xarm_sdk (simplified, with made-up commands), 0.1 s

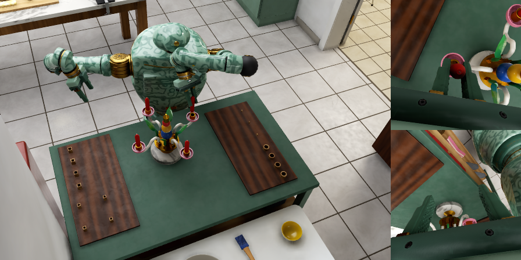R 299 -392 241, 8 33 -94, -97 25 0, 70. L 408 73 247, 45 22 -86, 44 -90 0, 18. Base. Camera 1566 -136 1509, -61 12 -78, 14 99 4
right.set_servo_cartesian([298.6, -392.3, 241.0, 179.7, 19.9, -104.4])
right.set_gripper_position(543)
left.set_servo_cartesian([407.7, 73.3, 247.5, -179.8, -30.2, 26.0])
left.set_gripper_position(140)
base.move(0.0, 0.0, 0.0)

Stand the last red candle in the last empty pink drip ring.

right.set_servo_cartesian([299.0, -391.6, 241.3, 179.7, 19.9, -104.4])
left.set_servo_cartesian([405.0, 69.3, 241.6, -179.9, -29.9, 26.0])
left.set_gripper_position(74)
